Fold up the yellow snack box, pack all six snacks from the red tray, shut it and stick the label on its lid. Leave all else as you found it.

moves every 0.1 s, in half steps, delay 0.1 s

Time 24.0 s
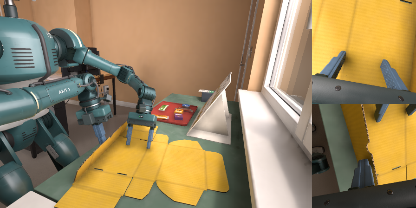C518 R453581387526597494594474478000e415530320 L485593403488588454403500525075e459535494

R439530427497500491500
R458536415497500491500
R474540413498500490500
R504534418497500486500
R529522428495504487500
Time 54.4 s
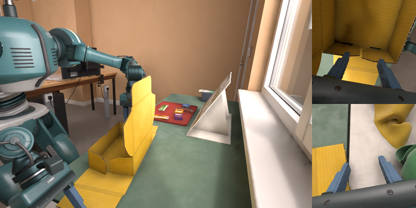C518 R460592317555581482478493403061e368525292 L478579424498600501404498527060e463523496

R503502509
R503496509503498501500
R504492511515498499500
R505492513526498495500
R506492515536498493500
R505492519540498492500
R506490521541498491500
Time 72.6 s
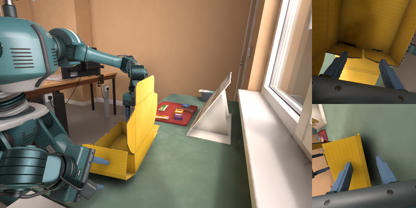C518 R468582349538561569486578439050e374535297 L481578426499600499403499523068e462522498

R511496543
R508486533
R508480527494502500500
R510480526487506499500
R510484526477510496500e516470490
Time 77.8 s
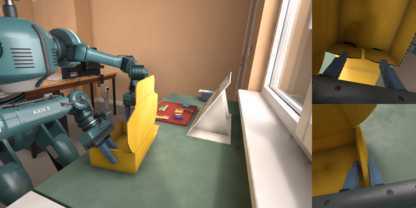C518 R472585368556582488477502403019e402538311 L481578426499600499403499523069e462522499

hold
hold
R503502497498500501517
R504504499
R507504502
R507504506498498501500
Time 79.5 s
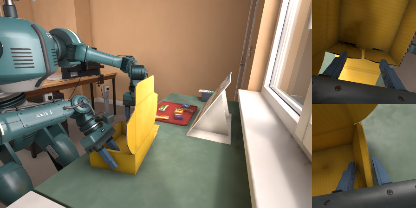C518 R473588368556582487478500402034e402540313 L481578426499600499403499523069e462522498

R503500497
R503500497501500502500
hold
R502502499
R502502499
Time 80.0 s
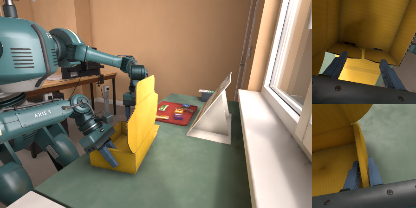C518 R473588368556582488477501403017e401539312 L481578426499600500403499523070e462522499

hold
R502502499
hold
hold
hold
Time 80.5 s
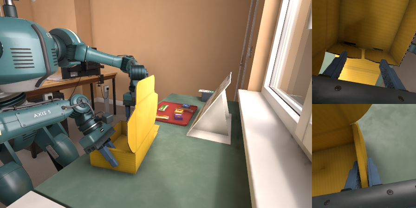C518 R473587367556582488477501403015e401539312 L481578426499600500403499523069e462522499

hold
hold
L501528502500500500510
R504500505 L501524502
L501520502
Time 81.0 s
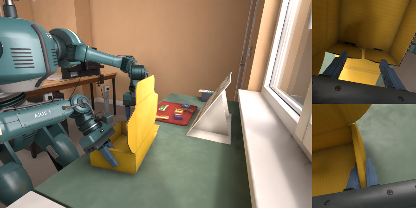C518 R473588367556582486477500403010e402539312 L481578426499600500403499523069e462522499

R504498505 L500520500
L500514500
R504496505 L500510500
L499506498
hold
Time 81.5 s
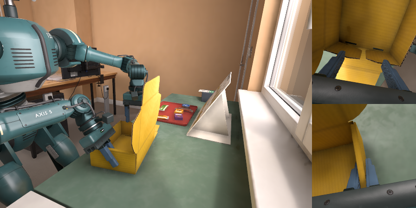C518 R473588367555582485477498403009e402539312 L482578426500600500403500523079e462522499

L499506498501500502500
hold
hold
hold
R501512502504498499507
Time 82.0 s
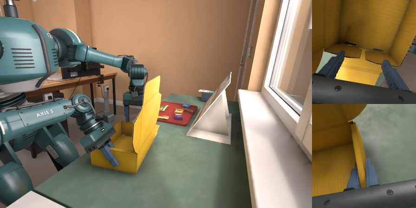C518 R473587367555582485477498403009e402539312 L482578426500600500403500522079e462522498

R503524501
R500530500504498499500
R499534498
R497538499e496506500
R497542499501498502507
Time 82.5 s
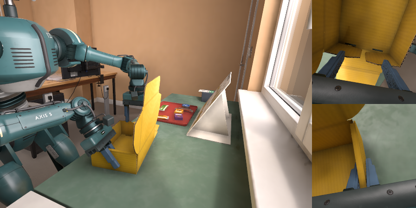C518 R474589367557581487478500403010e401540312 L482578426500600500403500523080e462522498

R497542499
hold
hold
R499530498501498497490 L502506499501500502471
R499522498 L500504500
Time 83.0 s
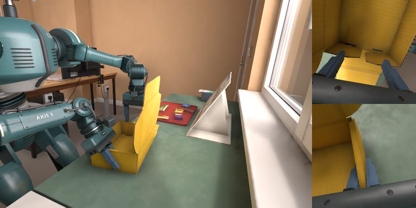C518 R473590367555582487478500403010e402540312 L481578426500600500403500523079e462522498

R499514498 L496484506499490496500
R499508498 L492464514497478492500
L497462520495468491500
L501476527495462493500
L505490532494460496500
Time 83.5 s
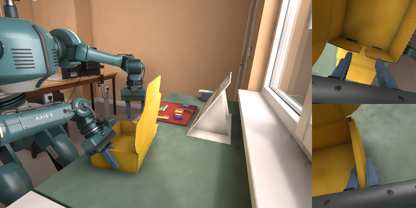C518 R473590367555582488479501402009e401540312 L480572429505600498401505509050e461520502

L506496534493460498500
L507500536493462498500e482494539
L507500536495462498500e483494534
L509500535495460498500e482492537
L508500533493460498500e481494535
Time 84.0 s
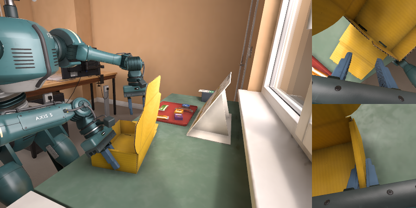C518 R473590367555582489479501402009e401539312 L482571438509599496404508473050e457519512

L509500535493462498500e479496535
L507500536493462498500e478500532
R500506496 L507502536494462500500
L508504533494460500500
L511512530493460498500
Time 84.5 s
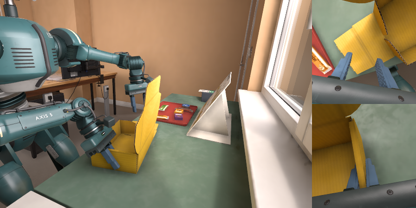C518 R473590367555582489479501402009e401539312 L484570447513599493419506441050e452518521

L512520527491462499500
L513530525490462502500
L517536522488462502500
L518540519490462502500
L518542519490462502500
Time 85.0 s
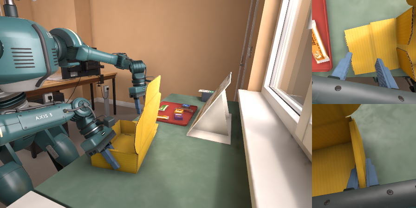C518 R473590367555582489479501402009e401539312 L487576454515598490445500416050e446520527

L517544517488462502500
L517544517487464500500
L513550512489472500500
L509552507494480500500
L506544504498490501500
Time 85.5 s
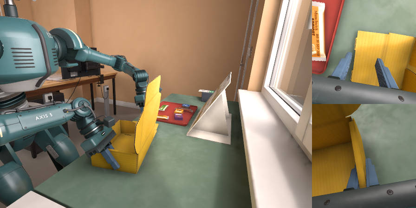C518 R473590367555582489479501402009e401539312 L491588458518597486474491404050e443524529

L503530501
L500516500500500500500
hold
hold
L495508493
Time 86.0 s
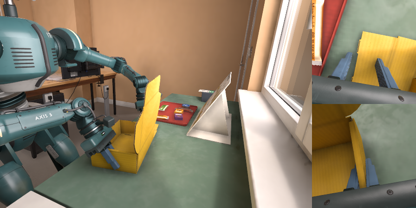C518 R473590367556582489479501402009e401539312 L492594459519597486479490403050e442526528

L493508486498500501500
L490506478
L490506474
R501506497499502498500 L492506477
hold
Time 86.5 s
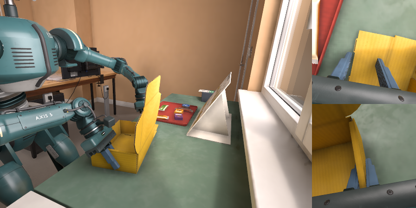C518 R473590367555582489479501402009e401539312 L491594457519597487479491403052e443527527

L496498489
L497490491e504490500
L496482489
L496476489
R500506500 L495472487
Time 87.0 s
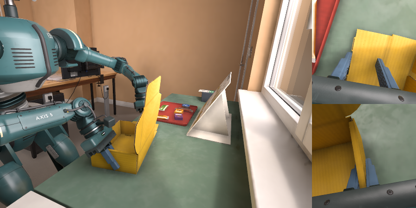C518 R473590367555583488479500402009e401539312 L491592456519597487479491403052e444525527

L496468482
L493466475
L490464467
L489464457
L491468459500500500500
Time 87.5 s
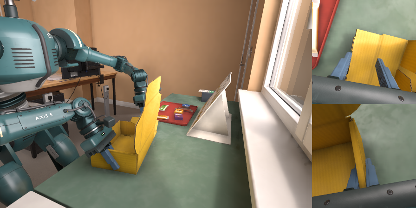C518 R473590367555583488479500402009e401539312 L490584452519597486479490403050e446524526

L492490473504500500500
L493514486510500498500
L494534496514500497500
L497538499514500497500
L499526503
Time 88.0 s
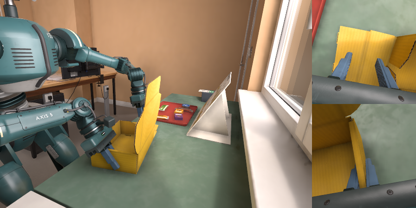C518 R473590367555583488479500402009e401539312 L488584446520598492479496402050e450526520

hold
hold
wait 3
L500500500
L498498501
hold
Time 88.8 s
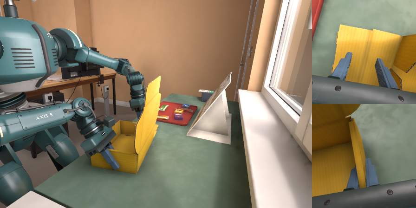C518 R473590367555583488479500402009e401539312 L487587446520598495479500402050e450527519

hold
hold
L501476502500500500506
R500506496 L502456506
R498506488 L504454518496500501500
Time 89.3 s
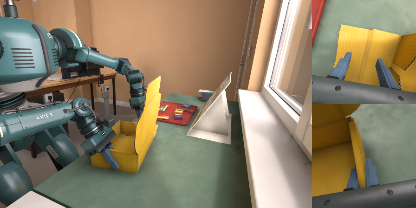C518 R473590367555583488479500402009e401539312 L487583447520598495479500402056e450527519

R495506476503502497500 L506470528492500501500
R494506466505500496500 L507484536488500502500
R494506460505500496500 L508496538486500503500
R492506460505500496500 L508500540484500504500
R492506460505500496500 L508502538484500504500
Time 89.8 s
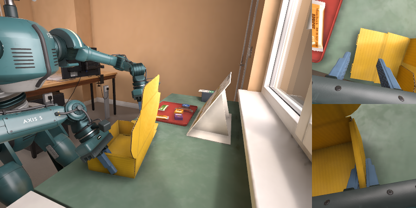C518 R472590361556582492478505403009e397538308 L489578455519597486479490403056e445522527

R494506460503500497500 L506510534486500503500
R495506463503500497500 L506520528490500502500
R495506476 L504532518494500502500
L502538506
R498506494 L499544498
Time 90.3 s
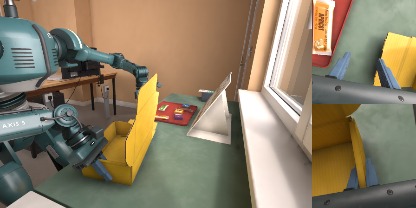C518 R471590354557582495478509403009e390536302 L490583462516596477480481404056e438520534

L499542498e504508494
L499524498
hold
hold
R499506496 L504496488498502501500
R499506498 L506490476494502502500
